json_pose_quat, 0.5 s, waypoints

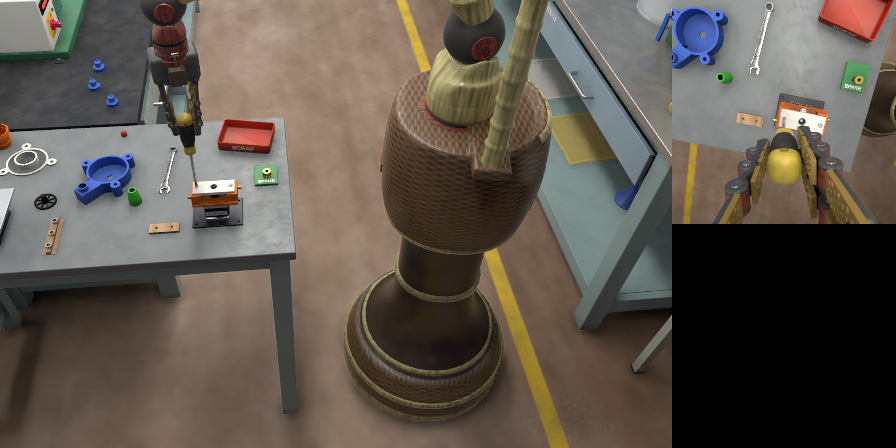R 626 192 1125, 2 -1 -100, -91 -42 -1, 31. Base. Camera 232 1213 1974, 5 -67 -74, -100 -9 2
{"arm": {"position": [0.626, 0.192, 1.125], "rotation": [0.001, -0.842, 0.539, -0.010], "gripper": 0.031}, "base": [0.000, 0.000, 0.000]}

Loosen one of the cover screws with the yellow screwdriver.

{"arm": {"position": [0.627, 0.195, 1.121], "rotation": [0.001, -0.990, 0.141, -0.019], "gripper": 0.000}}
